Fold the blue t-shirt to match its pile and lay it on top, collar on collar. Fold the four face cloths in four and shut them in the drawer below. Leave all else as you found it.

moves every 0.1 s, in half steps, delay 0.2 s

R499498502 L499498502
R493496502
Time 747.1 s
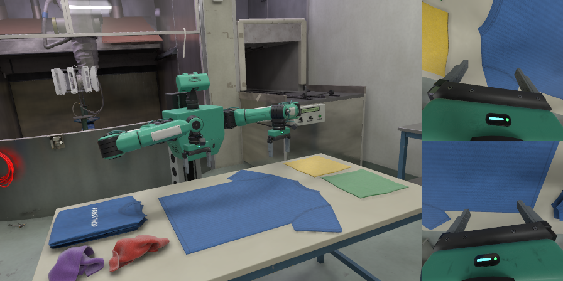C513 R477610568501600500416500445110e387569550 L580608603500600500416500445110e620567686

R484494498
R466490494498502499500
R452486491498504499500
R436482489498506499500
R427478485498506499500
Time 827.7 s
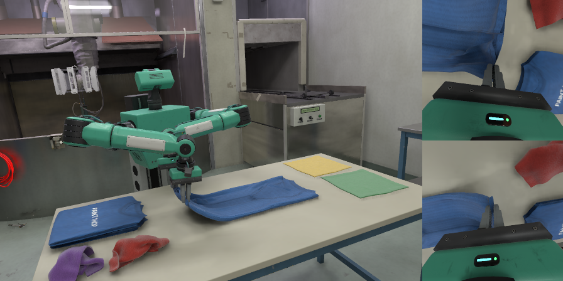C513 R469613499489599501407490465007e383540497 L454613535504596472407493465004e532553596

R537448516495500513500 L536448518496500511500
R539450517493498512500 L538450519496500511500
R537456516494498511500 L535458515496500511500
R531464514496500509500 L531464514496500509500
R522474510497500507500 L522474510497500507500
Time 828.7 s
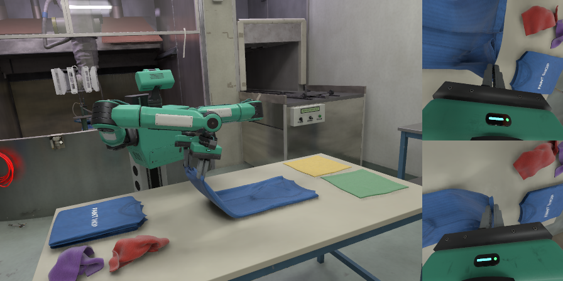C513 R482596505474596496410474465006e404531504 L467596541490594467409478465004e549552612

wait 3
L497500503
hold
hold
L499498502
hold
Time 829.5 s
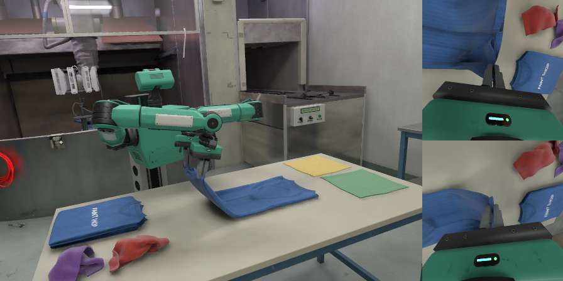C513 R482596505474597496410474465006e404531504 L467596541490594467409478465004e548552612

B501502500
B503507500
B505516500
B509526500
B512535499
B515542499
B517549499
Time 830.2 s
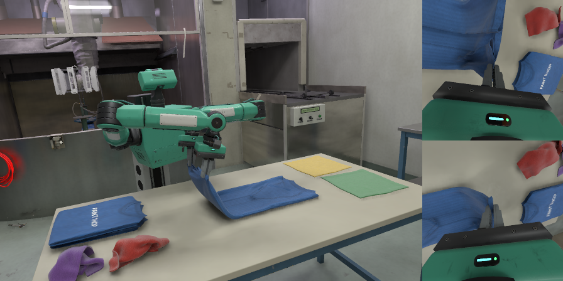C513 R490595508474597496410475465006e415531508 L475596544490594467409478465004e559552616

B519555499
B520559499
B522562500
B523565500
B523566499
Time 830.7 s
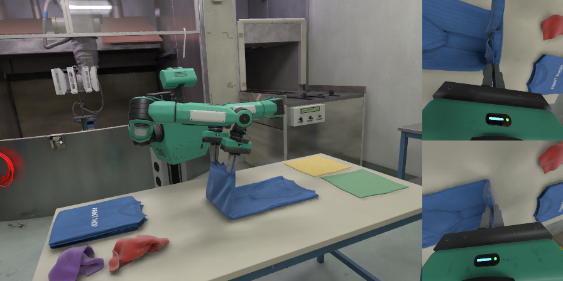C513 R518596519474597496410474466006e443531520 L503596555490594467409478466004e588552627

B522565499
B522562499
B521559499
B519555500
B516549500
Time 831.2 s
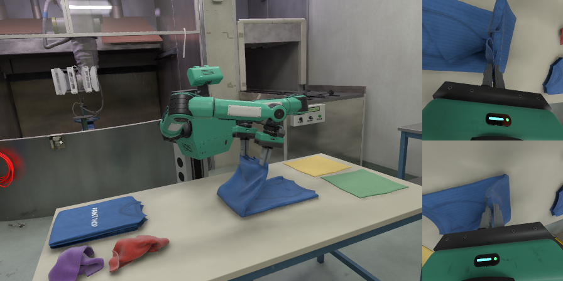C513 R553595532474596496410474466006e477531533 L537596568489594467409478466004e622552639

B514541499
B512533499
B509525500
B506517500
hold
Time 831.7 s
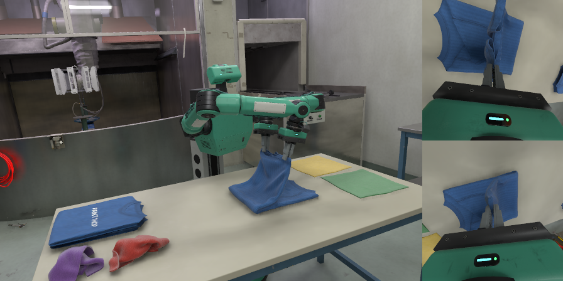C513 R575595540474596496410474466006e497531540 L560596576489594467409478466004e643552647

hold
hold
hold
hold
hold
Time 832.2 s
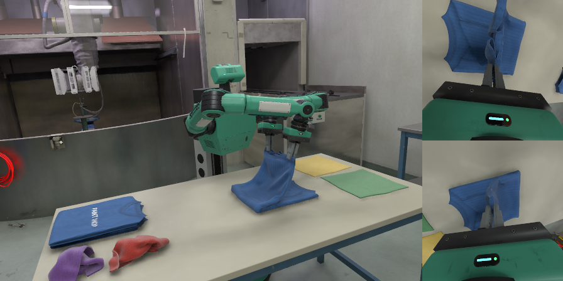C513 R577595541474597496409474466006e499531541 L562596577490594467408478466004e644552647

hold
hold
hold
hold
R505502504499500502500 L505502504499500504500
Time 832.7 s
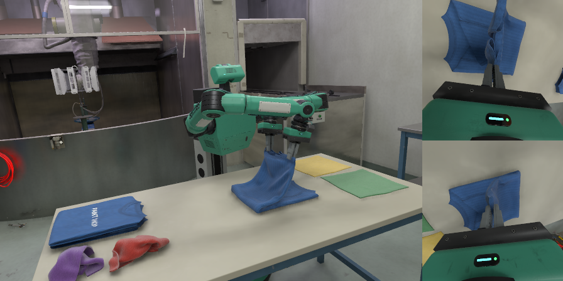C513 R578596541474596496410474466006e499531541 L563596577489594467409478466004e645552647

R510508508498500506500 L510508508498500506500
R518514513496500511500 L520514514496500509500
R526520516495498513500 L526520516495500513500
R532528518492498516500 L532528518493498519500
R533534521490500520500 L533534521490498520500
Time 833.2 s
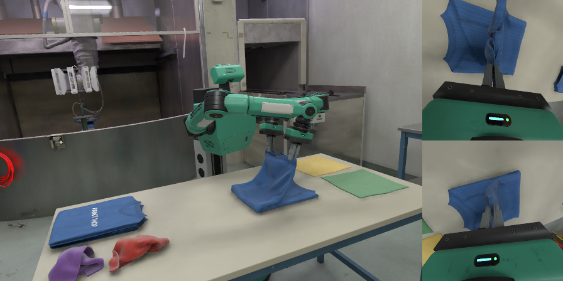C513 R580598543469595494411469467006e507532543 L565599579485593465410473467004e650557653

R533538521490500520500 L533538521490498522500
R529540520492498521500 L530540518492500522500
R524542516492498521500 L524542516492500522500
R521546512492498521500 L520544514492498522500
R517546511490500520500 L518546513492498521500e518556560
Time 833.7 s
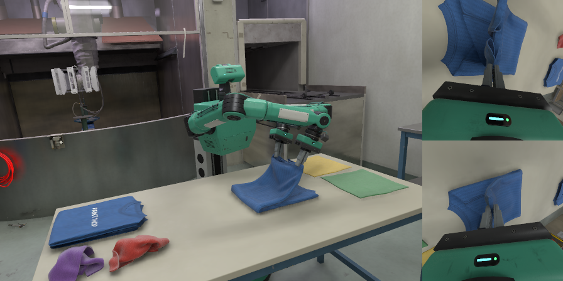C513 R589608547452587487419451469006e526539551 L574609583468585458417453469004e660574670

R515548510490500520500 L517548511492500521500e514552559
R513550511493500519500 L514550509492500522500
R512552509494498517500 L512550509492500522500
R507546505492498514500 L508544507491500518500
R502538505493500512500 L505538504492500514500
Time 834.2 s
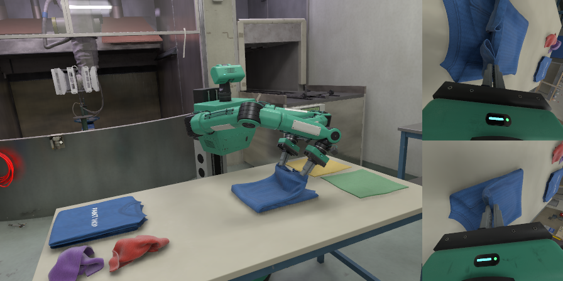C513 R594622550437576482429435473006e541551559 L579622586452573452429435472004e664589686

R499528504496500509500 L501528503496500509500
R499518502497500507500 L499518502497500507500
R498506499 L497508501
hold
hold
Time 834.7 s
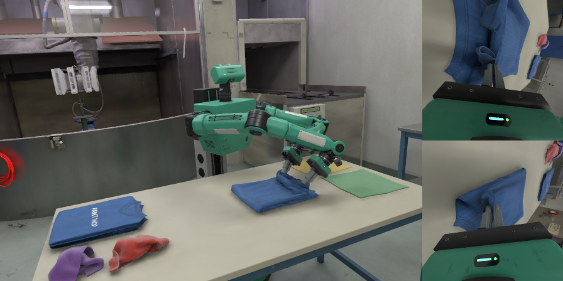C513 R596631551430568479436427476006e547559564 L581631587444565449436427476004e663596692

hold
hold
R496500499 L496498499
R494500498
L496498499
hold
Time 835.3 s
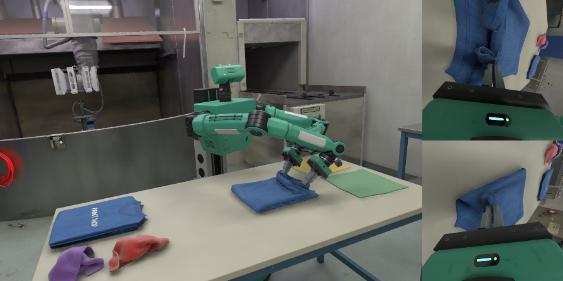C513 R596631551430568478436427476006e547559564 L581631587444565449436427476004e663596692

hold
hold
R499504502 L499504502
R503512503499500502500 L503512503499500502500
R503516503 L507516505
R503514503499500502500 L507514503499500502500
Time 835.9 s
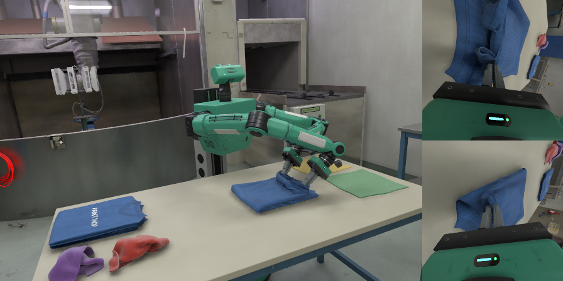C513 R596632551430568478437427476006e548560564 L581632587444565448437426476004e663597693

L504508501
hold
R497498501
hold
hold
hold
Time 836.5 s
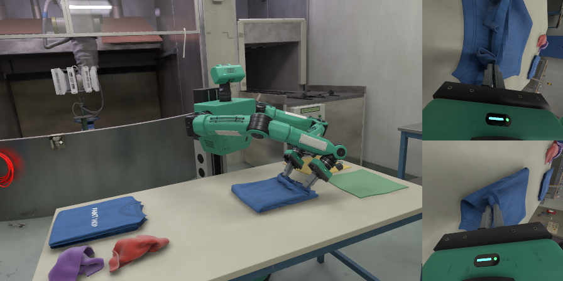C513 R597634551429567478437426476006e549562566 L583634587444564448437426476004e663598694

R496498500500500500520 L496498500500500500520
hold
hold
hold
hold
hold
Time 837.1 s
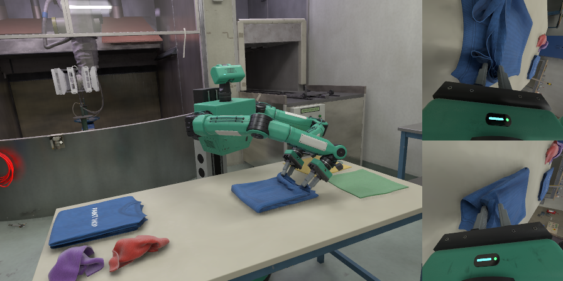C513 R597634551429567478437426476026e549562565 L583634587444564448437426476024e663598694

hold
hold
R507494505501500498500 L507494505501500498500
R520490510502500494500 L520490510502500494500
R533482515505500487500e516492519 L534484517504500489500
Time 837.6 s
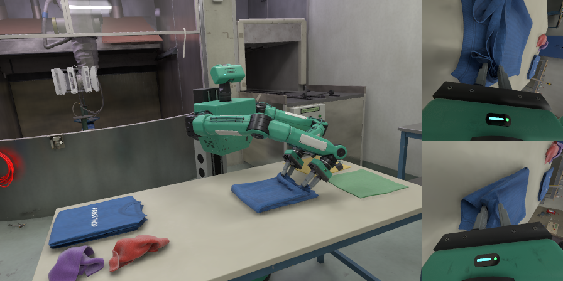C513 R597634551429567478437426476026e549562566 L583634587444564448437426476024e663598695

R541476516507500481500 L543478523506500485500
R532470512509500476500 L533470521508500478500e512452502
R517466506511500472500 L515464516511502472500e508444478
R504464500511500470500 L502462511512502468500
R501466498512500468500 L497464514515500467500
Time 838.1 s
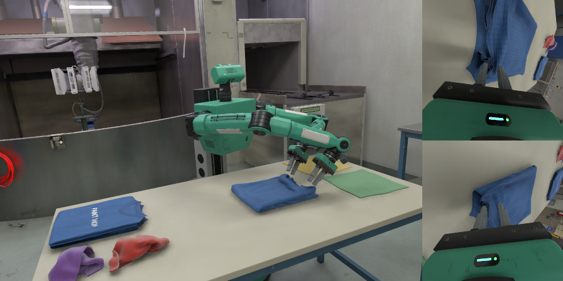C513 R606629555441579483427438472026e548555565 L592629592453574452428437472024e666587696

R500466500512500468500 L496464516513500466500
R499464497512500468500 L496464516512500468500
R495464496512500468500 L491464514516500470500
R486464492509500469500 L483464511518500470500
R473462486508500469500 L468464505520502471500
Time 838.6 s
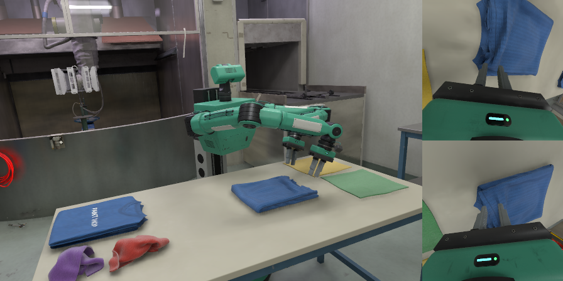C513 R607620554466594492413465466026e532545553 L592619596478590462413464466024e665573684

R460462481508500469500 L456466503521502474500
R454466480507500471500 L451470499519502477500e457440411
R455474483507500477500 L454474498516502480500e455450421
R464480487504500484500 L464480499512502485500
R478486492502500490500 L477486500508500490500
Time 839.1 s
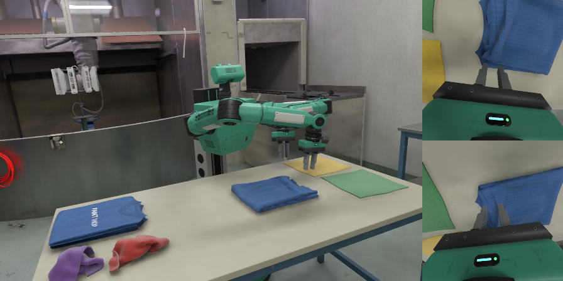C513 R598611550494600498407493464026e508540541 L582610597500598478407492464024e655557662

R490492498502500494500
hold
L499498502
hold
hold
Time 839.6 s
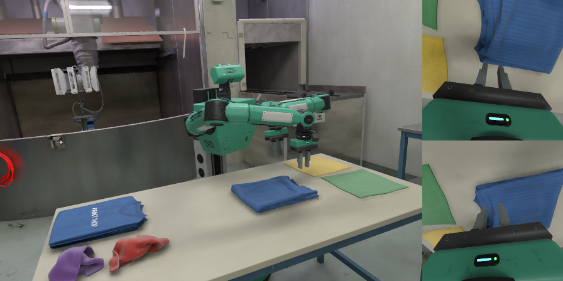C513 R594608548501600500407500464026e502540539 L578608596506598483407500464024e652555656

hold
R499498502
R501498503 L501500503
hold
hold
hold
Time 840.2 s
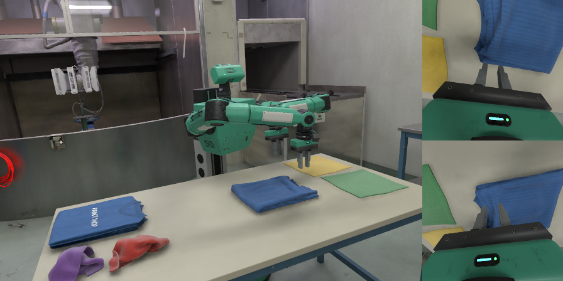C513 R594608548500600500407500464026e502540539 L578608596506598483407500464024e652555657

hold
B497493499
B492481496
B486469493
B482459490
B478450488
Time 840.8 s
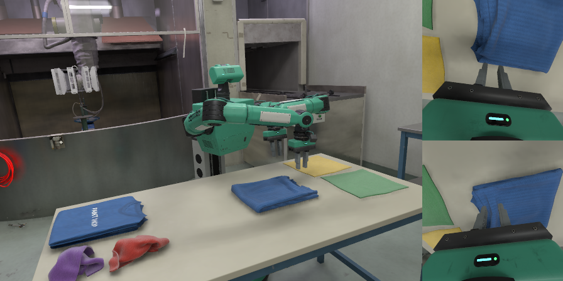C513 R586608545500600500406500465026e493539537 L571608594505598483406499465024e644555653

B476445488
B476445488
B477447488
B479453489
B483462491
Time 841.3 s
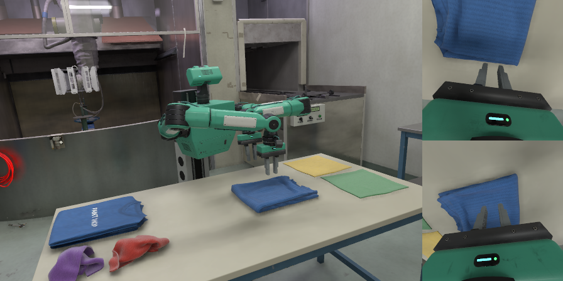C513 R549608533500600500405500469026e456540529 L536608582505598483405500469024e613555638

B488473493
B494485496
hold
hold
hold
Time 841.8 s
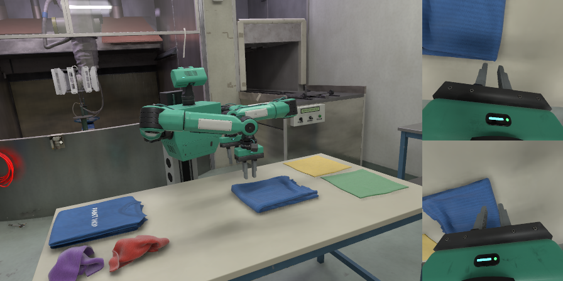C513 R533608528501600500404501471026e440540527 L520608578505598483404500471024e599555633

hold
hold
hold
hold
hold
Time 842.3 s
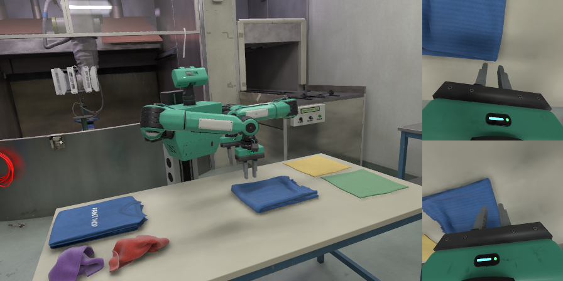C513 R533608528500600500404500471026e440540527 L521608578505598483404500471024e599555632

hold
hold
Re505498498 L499500502e500498500
R499500502e505494498 Le503494499
Re505490498 Le501492498
Re508490497 Le501494498
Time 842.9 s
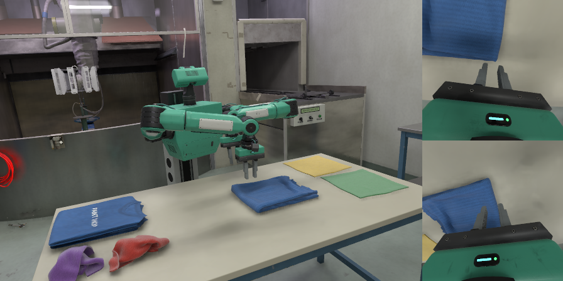C513 R533608529500600500404500471026e440538526 L521608578505598483404500471024e599554632

Re508488497 Le501490498
Re508486497 L499500504e501488498
R499500504e508484497 Le501488498
Re508482497 Le501486498
Re508482497 Le501484498
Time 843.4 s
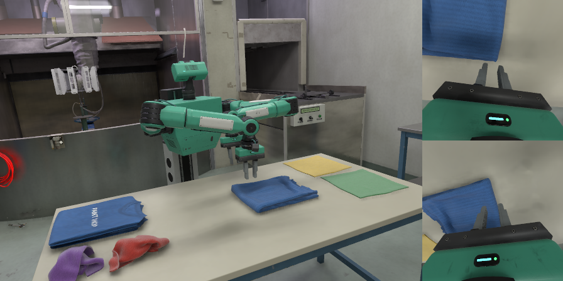C513 R533608528500600500404500471026e441534525 L521609578505598483404500471024e599550632

Re510482497 Le501484498
Re510482497 Le501484498
Re510482497 Le501484498
R497498503e510482497 L499498502e498484499
Re509482499 Le498484499
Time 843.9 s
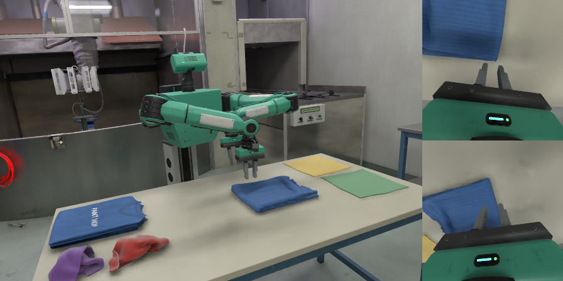C513 R533609529500600500404500471026e443528525 L521609578505598483404500471024e599545631

Re509484499 Le498486499
Re509488499 L499498502e500488500
Re509488499 Le500488500
R499498502e509490499 Le500488500
R499496502e508492501 L499496502e499488502
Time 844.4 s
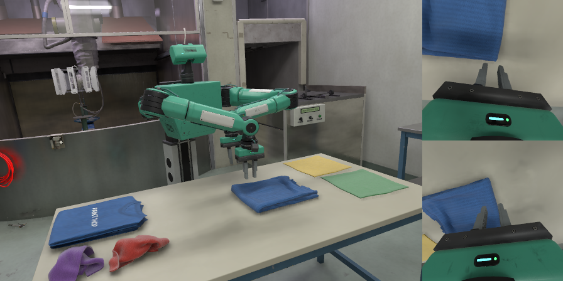C513 R533609529500600500404500471026e444523524 L521609578505598483404500471024e599541631

Re506494500 Le500494500
Re504498500 Le500496500
hold
hold
hold
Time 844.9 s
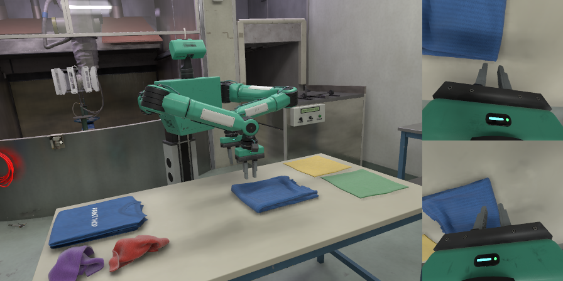C513 R533608529500600500404500471026e445521524 L521608578505598483404500471024e598539631

hold
R501502503501500496536 L499502502501500496538
R503508503503498493500 L499510502505498493500
R504518501504498489500 L499518497506496489500
R508524501504498484500 L498526495508496486500
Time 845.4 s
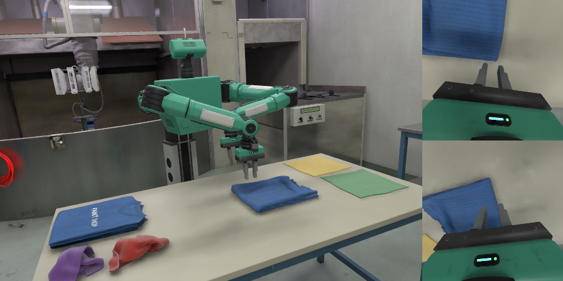C513 R534610529503600501404503470049e444522524 L521610578507599485404503471045e597539629

R510532502505496481500 L500532496511496483500
R512538502508494478500 L500538496512494479500
R514540503509494476500 L500540496513494477500
R514538503507496475500 L500540496515494478500
R512534502506496479500 L501534496512494481500
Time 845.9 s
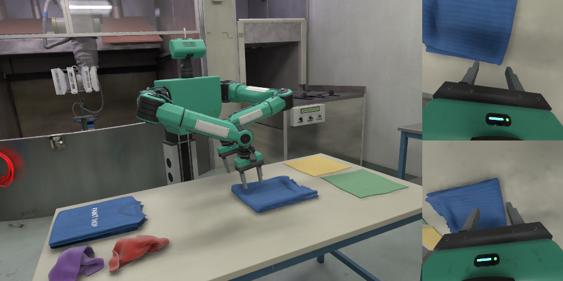C513 R537619529521598508408522467062e438532522 L521619576524597495408522467062e587542619

R511528504506496483500 L501528496508496484500
R509520504505498487500 L501520498507498488500
R505512504504500491500 L500512500505498491500
hold
R500500504
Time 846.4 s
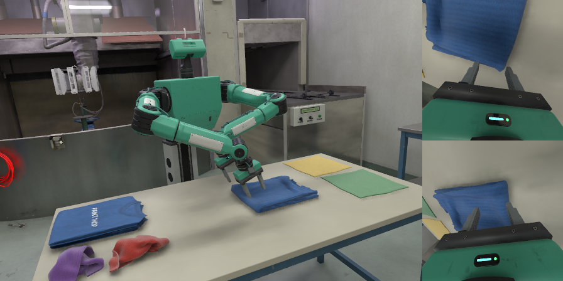C513 R539626529534593514413537467062e434540522 L521627575538593505413537466062e578546613

hold
hold
R497502501 L497504501e495496496
R496510499 L496512499
R494520498 L494520498
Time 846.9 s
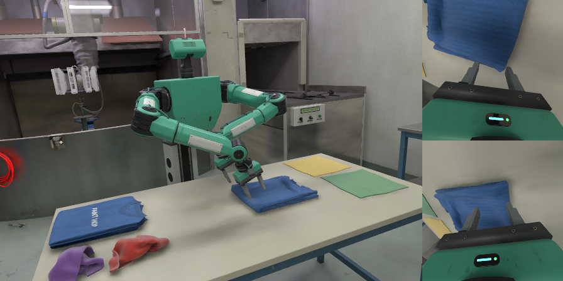C513 R539627529535593514413537467062e433541522 L521627575538592505414537466062e578546612

R496528499 L496528499
R498536499e511518504 L498536499
R500542500 L500542500
R503538503 L503538503
R505530504 L507532505
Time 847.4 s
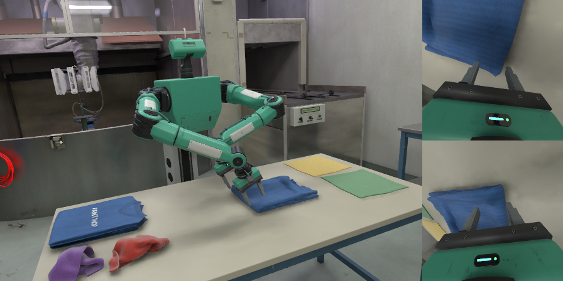C513 R539636528535593514413537467062e435545522 L520636574538592505414538466062e575551611

R507520505 L507522505
R507512505 L505514504
R504504506 L503506503
R502504505
R502504505501498498500
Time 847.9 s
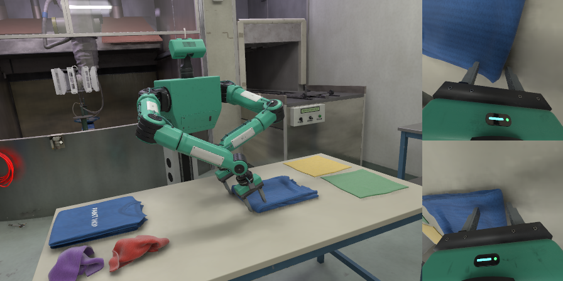C513 R540641528534593513413537467062e437548523 L522641574538592505414537466062e575554612

hold
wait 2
R505504504501500498497 L503502503501500498497
L505502504
R508502507501500498497 L507502505500500500497
R510502508 L511502506
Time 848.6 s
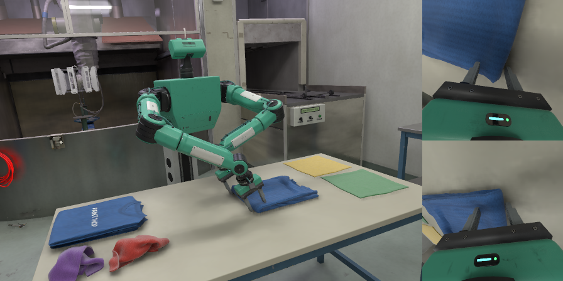C513 R540641528535593513413537466059e437548523 L522641574538592505414537466059e575554612

R512500509501500498497 L511500506500500500497
R512500507 L511500506
R509500505501500498497 L509498505501500498497
R505500504
R503498503500500500497 L501498503500500500497
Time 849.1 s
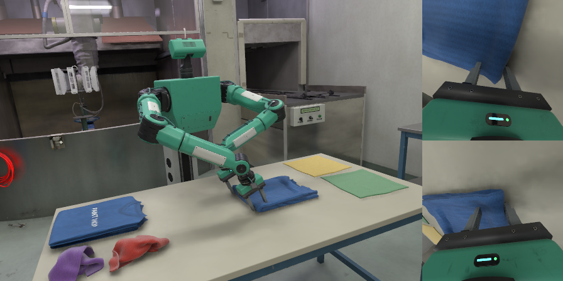C513 R542641529535593514413537467051e439549524 L524642575538592505413537466050e577554614

hold
R501498503501500498497 L500498504500500500497
hold
R499498504500500500497 L499498502500500500497
hold
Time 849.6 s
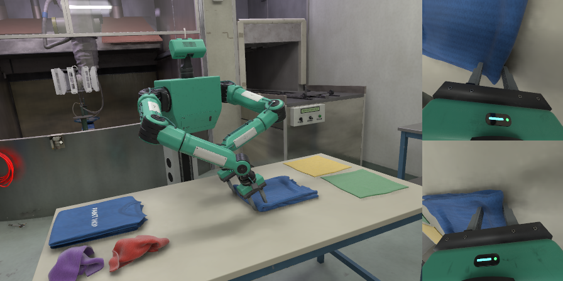C513 R542642529535593514414538467045e439549524 L524642575538592506413537467044e577554614

R499498502498498499497 L501498503498500499497
hold
R499498502500500500497 L499500502500500500497
L499500502
R499498502500500500497 L499498502500500500497
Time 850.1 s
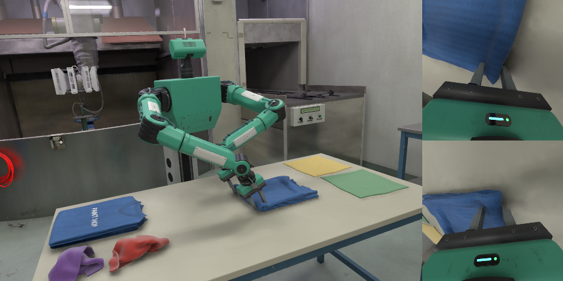C513 R542642529535593514414538466037e439549524 L524642575538592505414537466035e577554614

L501498503
R500498504500500500492 L501498503500500500492
hold
R499498502500500500492 L499500502500500500492
R499498502
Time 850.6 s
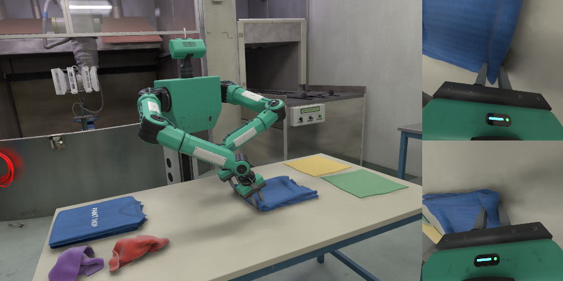C513 R542642529535593514414538466026e439549524 L524641575538592505414537467024e577554614

R499498502500500500492 L499500504500500500493
hold
R499500502499500502495 L499500502500500500495
hold
R499500502500500500496
